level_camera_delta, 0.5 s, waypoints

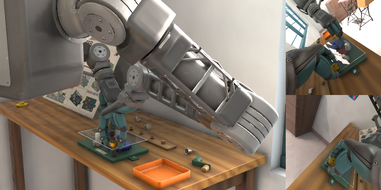R -83 422 1134, 0 100 -1, -75 1 66, 33, tips 15 23 124, 23 71 126, 6 71 125, -10 41 66. L -108 420 1317, -2 100 1, -56 -2 83, 32, tips 14 -23 124, 24 -71 126, 6 -71 126, -10 -40 66. Base. Camera 1278, 0 24 97, 100 1 0

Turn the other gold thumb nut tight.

R498499501501410501501t500500500i500500500m500500500r500500499 L499500499500410498499t500500500i500500500m500501500r500500500 B500500500
